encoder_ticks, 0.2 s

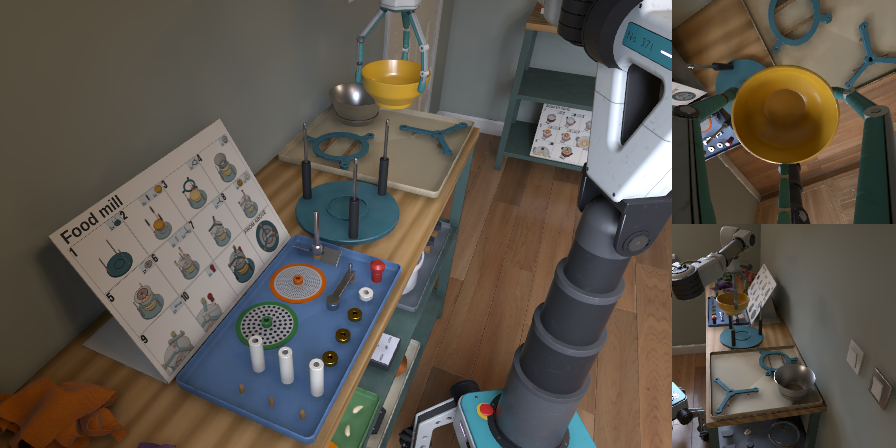R joints 85 98 -69 119 -82 103 21, 305 -432 301, 0 0 -100, -100 -2 0, 146, tips 0 -80 200, 69 39 200, -68 40 200. Torso joints 457. Base. Camera 574 624 717, -10 -79 -61, -99 13 1
3014,3162,1260,3406,1114,3225,2289,146,0,-80,200,69,39,200,-68,40,200,457,0,0,2048

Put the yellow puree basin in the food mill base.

3004,3013,1273,3355,1091,3241,2301,132,0,-72,201,61,33,202,-60,34,201,457,0,0,2048
